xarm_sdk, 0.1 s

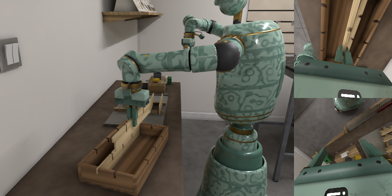R 376 -166 249, 0 0 -100, 0 100 0, 110. L 324 625 138, 0 -1 -100, 99 14 0, 5. Base. Camera -68 1288 497, 43 -84 -33, -89 -45 0
right.set_servo_cartesian([375.8, -166.4, 248.6, 180.0, -0.1, -179.9])
right.set_gripper_position(850)
left.set_servo_cartesian([324.2, 625.3, 137.9, -179.8, 0.3, 97.9])
left.set_gripper_position(42)
base.move(0.0, 0.0, 0.0)

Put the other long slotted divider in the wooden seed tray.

right.set_servo_cartesian([376.1, -166.7, 248.2, 180.0, -0.1, -179.9])
left.set_servo_cartesian([301.3, 654.1, 127.4, -179.6, 0.0, 97.2])
left.set_gripper_position(4)
base.move(0.0, -0.1, 0.0)
